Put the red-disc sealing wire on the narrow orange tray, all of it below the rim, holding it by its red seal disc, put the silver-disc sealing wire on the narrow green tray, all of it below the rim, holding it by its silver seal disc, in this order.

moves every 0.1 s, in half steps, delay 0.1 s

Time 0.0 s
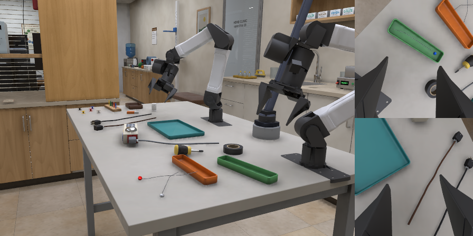C513 R477554582462574444412452496075 L560543443455588487420467550075

hold
L492502499502494498500
L478506497505482495460
L459510493509466489460
L437512489514448485478
L421512485520438484500
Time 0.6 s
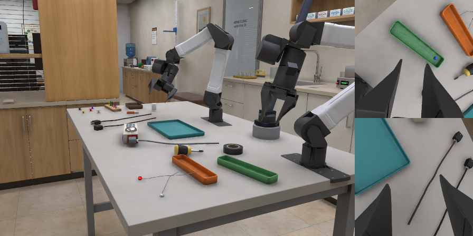C513 R477554582463574444412452496075 L556545443460591485414469540035

L414514482522430484500
L414516480526428487500
L414520480525426489500
L412522480527426491500
L412520480527428495500
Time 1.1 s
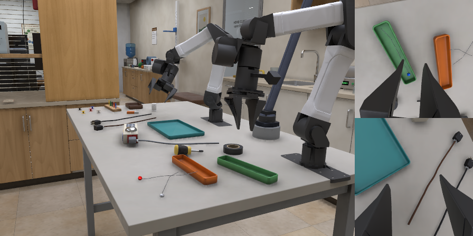C513 R477554582463574444412452496075 L538549440477597487404476489030

L410520479528426499500
L412520482528428501500
L429518488524442501500
L459512493514464500500
hold
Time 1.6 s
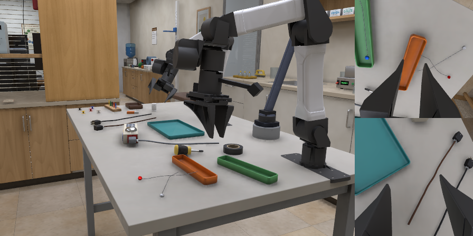C513 R477554582463574444412452496075 L520553435480598496420482443030

hold
L499502510504496496500
L480504514510488497500
L458508515519476496500
L428512516530462497500
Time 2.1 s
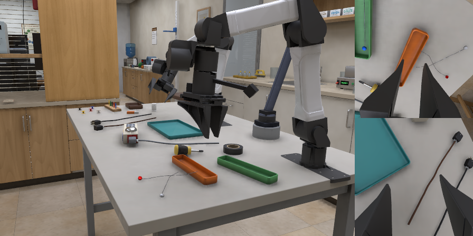C513 R477554582462574444412452496075 L518554434482598498425485436030

L407512517538450498500
L393514516546440501500
L392518512548434504500
L390520509550432506500
L394524510549434508500
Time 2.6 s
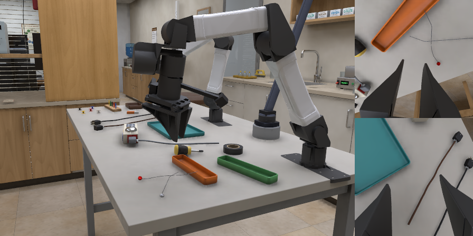C513 R477554582463574444412452496075 L496556436474595518454504411030

L396526512547438511500
L402532511543442515500
L416542508534452516500
L432548498524462515500
L458554495515476508500
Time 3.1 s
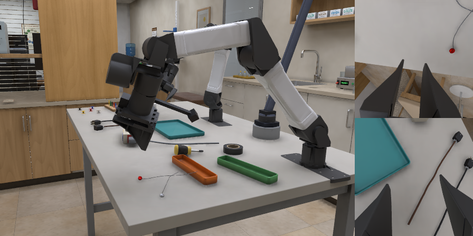C513 R477554582463574444412452496075 L476562438454583531490530405030

L482558498510488501500
L496548502
hold
L504522500502498496500
L502518498
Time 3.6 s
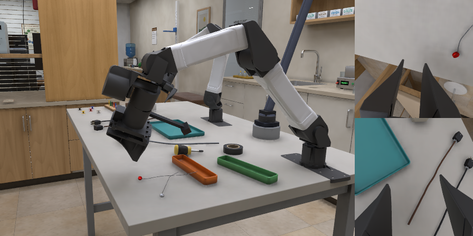C513 R477554582463574444412452496075 L472568438449580531496534406030

L505518495
L508518479500498498500
L513522459498498500500
L517528442496500502500
L517530438494500501500
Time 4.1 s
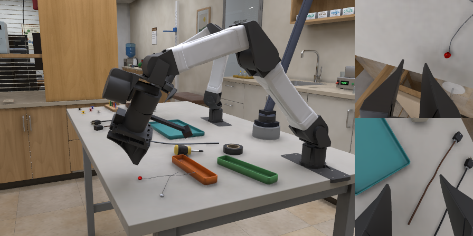C513 R477554582462574444412452496075 L473570434449581529497533405030

L512528449494500501500
L508528465496500502500
L507524479
hold
hold
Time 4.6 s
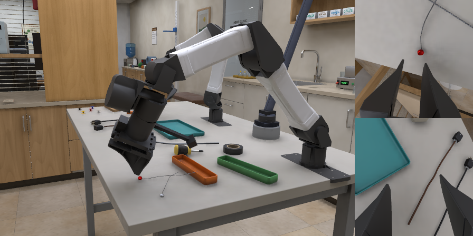C513 R477554582463574444412452496075 L475573425447581526497529404030

hold
L504522496500500498491
L507528495
L507532495
L504534496
L502532498
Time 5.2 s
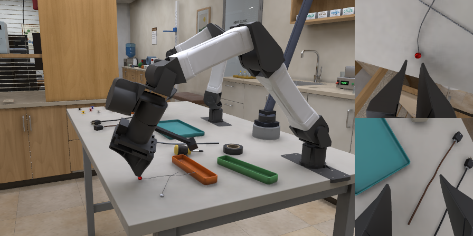C513 R477554582463574444412452496075 L476575425447581526497529404021

L502530496
hold
L504520498
L504518498
hold
L504520498502500498493
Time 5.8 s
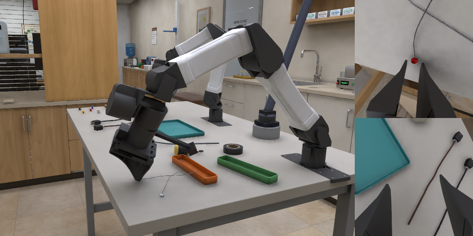C513 R477554582463574444412452496075 L475577425447581526497529404021

hold
L504522498
L504522500500502496500
hold
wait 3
L504522500500500496497
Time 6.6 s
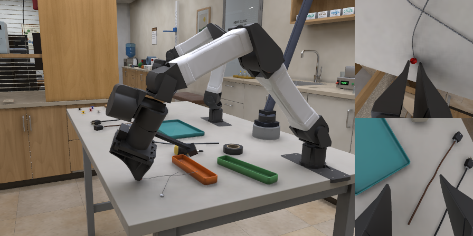C513 R477554582463574444412452496075 L475578425447580526497529404014

L504524500
hold
hold
hold
hold
L506524501502500496503
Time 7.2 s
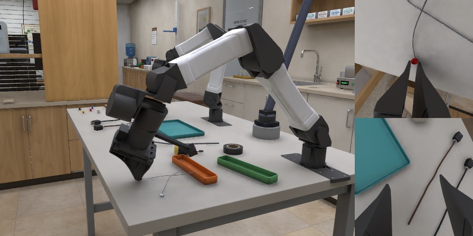C513 R477554582463574444412452496075 L475578425446580526496529404011

L506524501502500496503
L506524501500500496495
hold
hold
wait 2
L506524501500500496497
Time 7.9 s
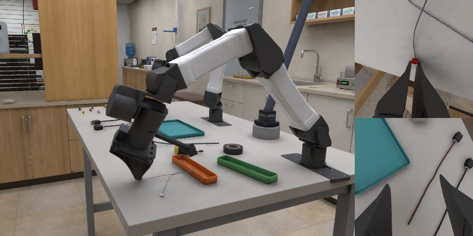C513 R477554582463574444412452496075 L475578425446580527496529404009

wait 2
L508498499
L510468501498502496500
L516432514498512498500
L518400520496524504500
L526402539493544511500
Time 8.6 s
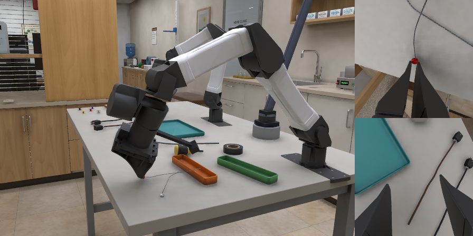C513 R477554582462574444412452496075 L477576426450582528496530405009

L535424558492562517500
L544452572492574517500
L552474576494580517500
L561490580496582514500
L563498578499580512500
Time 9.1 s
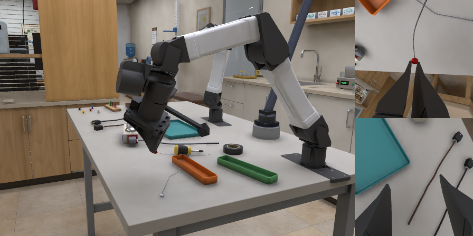C513 R477554582462574444412452496075 L485563437459580544454523414009

L562500576501576512500
L558502571503572510500
L551508562503562510500
L540516551503552508500
L528524535503536506500
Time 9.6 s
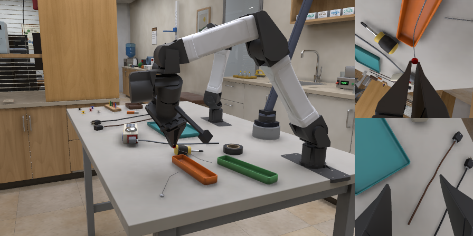C513 R477554582463574444412452496075 L497566452482578560415519451009

L518528522502522504500
L511522513
hold
hold
hold
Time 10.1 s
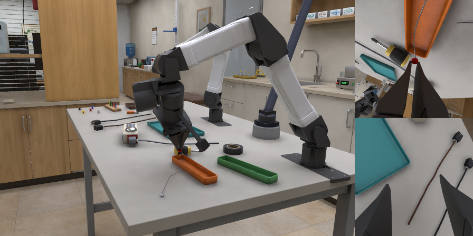C513 R477554582462574444412452496075 L500570456490577563408516465009

L505512513
L508522517
L508532515
L503534508502502502500
L500530504
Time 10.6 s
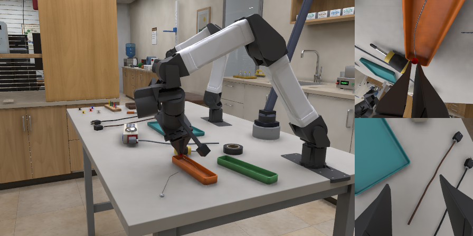C513 R477554582463574444412452496075 L501574457491577563408517466009

L499528506
L501522506
hold
hold
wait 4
L505514505
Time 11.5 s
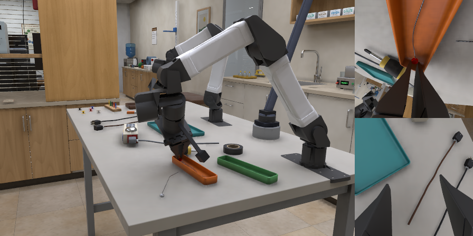C513 R477554582463574444412452496075 L501577457489577563407515466009

L505516505502500498505
hold
hold
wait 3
L502482504
L500454504502498498500
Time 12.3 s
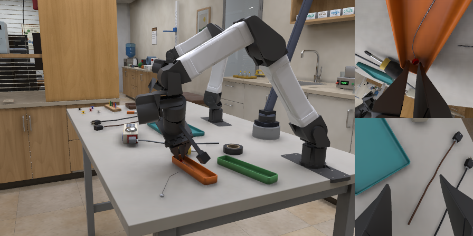C513 R477554582463574444412452496075 L501578457490577563407515466014

L495418493502486500500
L486394480499472506500
L482402464497450510500
L480430447497432510516
L481462435495420509500
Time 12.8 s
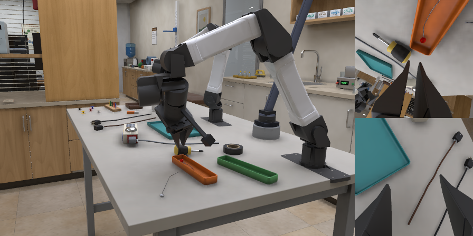C513 R477554582462574444412452496075 L501566455482577561413516454014

L488484432495416505500
L488492430496416504500
L486494430496414504500
L486492428494414503500
L486490428494414501500
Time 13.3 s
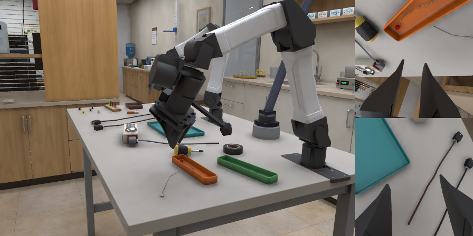C513 R477554582463574444412452496075 L497561441450578537454512412030

L486490428496414502500
L488490430496414502500
L490492430496416500500
L490492428496416498500
L490492426498416496500
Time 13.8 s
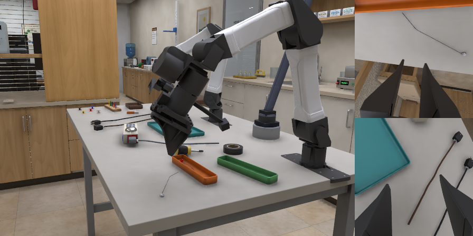C513 R477554582462574444412452496075 L495561427440580498515508401030

L484492426498416496500
L484498428501414494500
L488506430503414492500
L490516432505418493500
L493530437505424493500
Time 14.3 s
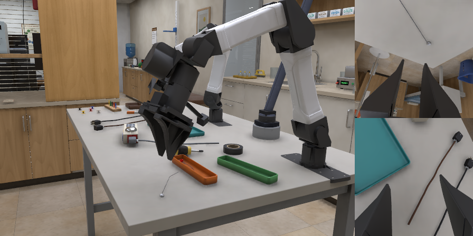C513 R477554582463574444412452496075 L493560412455582464570507428030

L496550449503440492500
L500568466503458494500
L502568480503476494500
L501556488
L503538492500494498500
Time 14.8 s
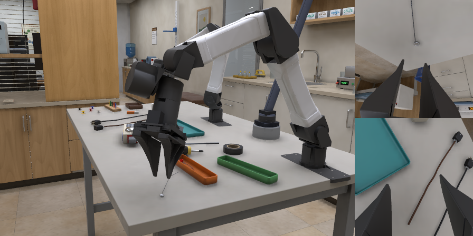C513 R477554582463574444412452496075 L491569403475584452592505462030

hold
L508522497
hold
L507520495
L507524491
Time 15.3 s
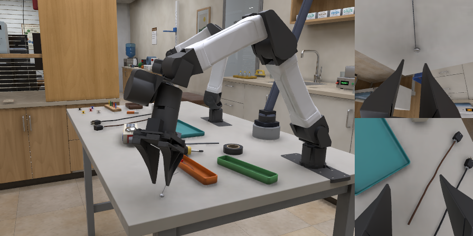C513 R477554582462574444412452496075 L491572403475584452593506463030

L507530489500496498493
L505538491
L503542492500498498500
L505542495
L504538496
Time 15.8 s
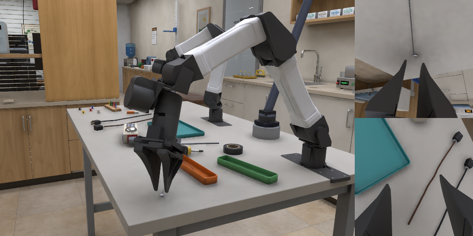C513 R477554582463574444412452496075 L491576401476584451593506464023

hold
L506524497
L506524497
hold
L506524499500498496496
L506518499
L508512497
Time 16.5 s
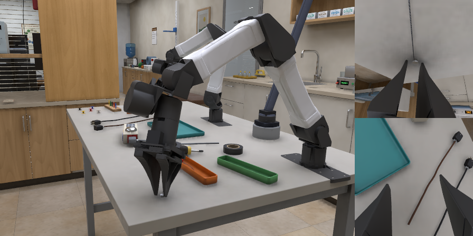C513 R477554582463574444412452496075 L491578401475584451593506464019

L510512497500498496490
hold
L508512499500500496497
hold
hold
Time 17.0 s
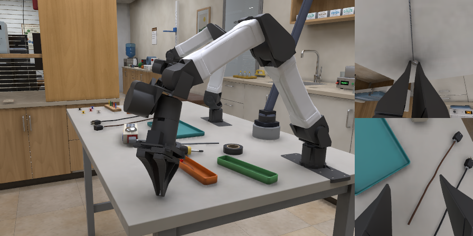C513 R477554582463574444412452496075 L491578401475584451593506464009

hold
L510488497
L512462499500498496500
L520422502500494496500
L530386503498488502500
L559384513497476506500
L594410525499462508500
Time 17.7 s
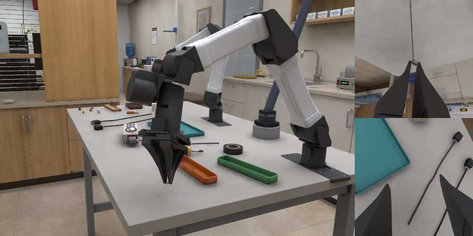C513 R477554582463574444412452496075 L496568403481586452594503467010

L621450536499452506504
L638486546502448502500
L645504549504446500500
L645508551504446500500
L639506550502448502500
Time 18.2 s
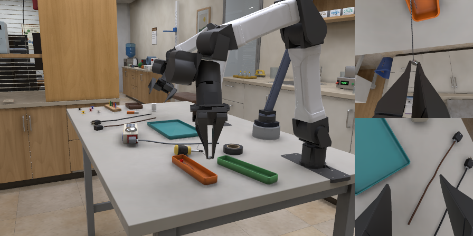C513 R477554582463574444412452496075 L518560410494586449600506498009

L635506548502448502500
L633512548502450502500
L622520544502454502500
L599536536500462500500
L574546525500472500500
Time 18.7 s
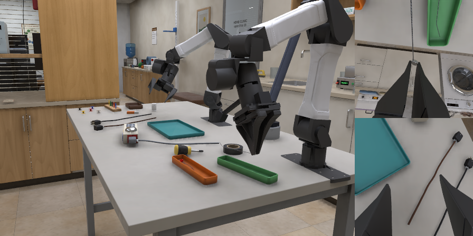C513 R477554582462574444412452496075 L547562421512587452593507535009

L545548513500482500500
L523542507498490502500
L508528503
hold
hold
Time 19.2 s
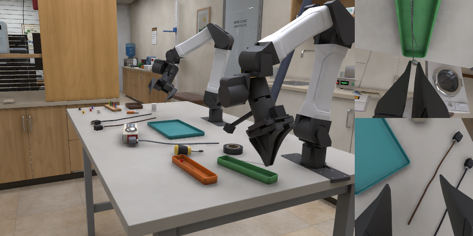C513 R477554582463574444412452496075 L556571425518587455588506547009

L502502498
L502504498500500502500
L500510496504502504500
L499518494507504507500
L501528492507504507500
L500536496507502505500
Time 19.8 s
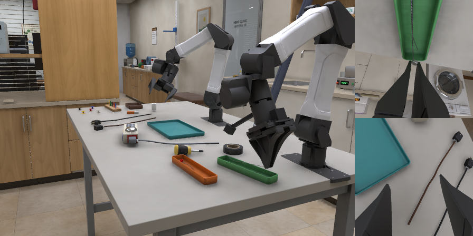C513 R477554582462574444412452496075 L556572424516588456588507547009

L500536498
L500532500
L502524502
hold
hold
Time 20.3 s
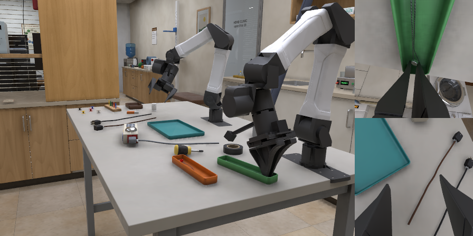C513 R477554582462574444412452496075 L556578423513590458588508546009

hold
L504506502502500498510
L504506502502500498504
hold
hold
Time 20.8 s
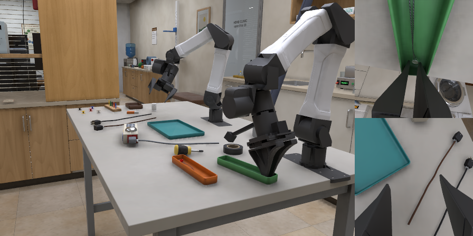C513 R477554582463574444412452496075 L556578423514590458588508546013

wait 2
L502480502
L502448504502502500500
L496408504500514500500
L489382505498530502540
L483392510496552502540
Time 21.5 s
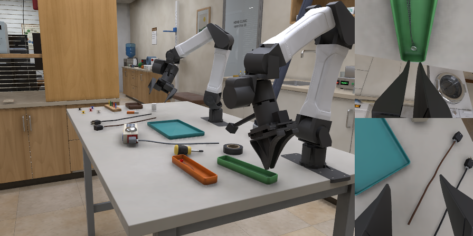C513 R477554582462574444412452496075 L556570424513590458590506542013

L482418518496572500540
L481444524494584497536
L479456526494588497500
L475462523494588499500
L473464521494584501500
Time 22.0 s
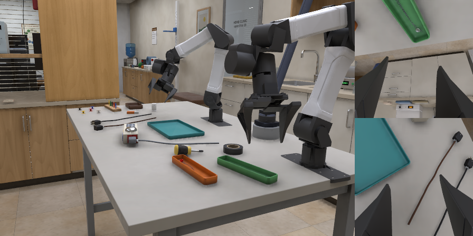C513 R477554582462574444412452496075 L553555428491589455599504490075

L474468519494574503500
L476470517496562504500
L480476514496548504500
L485480510498536504500
L487484507498522504500
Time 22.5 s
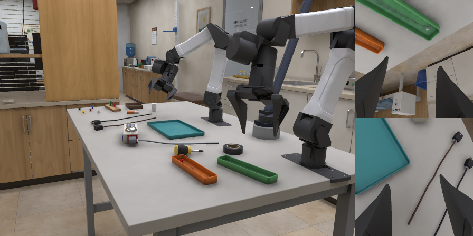C513 R477554582463574444412452496075 L550551431473588461584502446075

hold
hold
L490490501499504506500
hold
L492490501
hold
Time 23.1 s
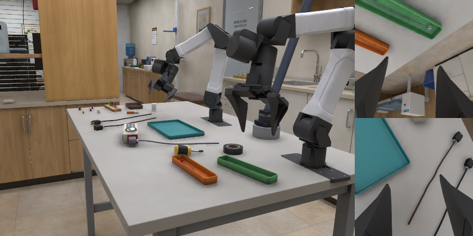C513 R477554582462574444412452496075 L549550432470588463580502441075

hold
hold
hold
hold
hold
